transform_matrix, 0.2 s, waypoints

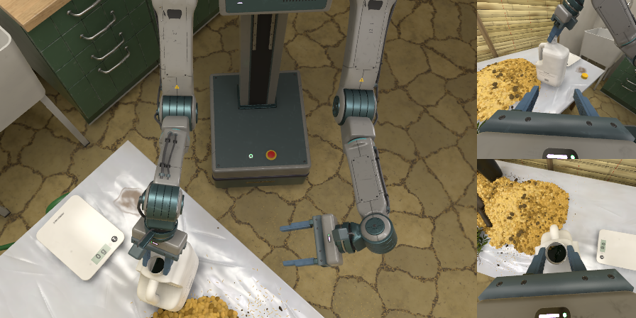R 757 -315 262, 45 -21 -87, -42 -91 0, 42. L 728 -10 258, 0 -90 -43, -100 0 0, 70. Camera 910 -131 1267, -37 2 -93, 5 100 0
right matrix: 0.788 -0.419 0.451 0.757 -0.363 -0.908 -0.209 -0.315 0.497 0.000 -0.868 0.262; gripper: 0.042
left matrix: 0.004 -1.000 0.001 0.728 -0.426 -0.003 -0.905 -0.010 0.905 0.003 -0.426 0.258; gripper: 0.070

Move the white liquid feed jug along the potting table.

right matrix: 0.788 -0.419 0.450 0.757 -0.364 -0.908 -0.208 -0.316 0.496 0.000 -0.868 0.284; gripper: 0.032
